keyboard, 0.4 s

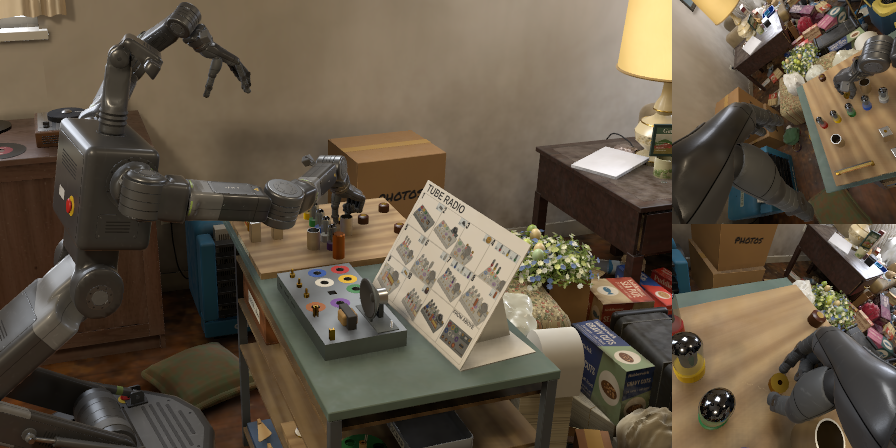R 22 967 2321, -14 98 12, 65 0 76, 15, tips 15 26 125, 15 68 126, 6 43 74, -10 41 66, -22 39 60. L -290 603 2332, 0 100 0, -88 0 -47, 96, tips 15 12 123, 21 -106 124, 4 -106 125, -13 -107 122, -28 -104 102. Base. Camera 1006, 0 39 92, 100 -1 0

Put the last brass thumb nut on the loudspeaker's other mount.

R> f3 x15 thumb 0 4 0 index 1 -5 -1
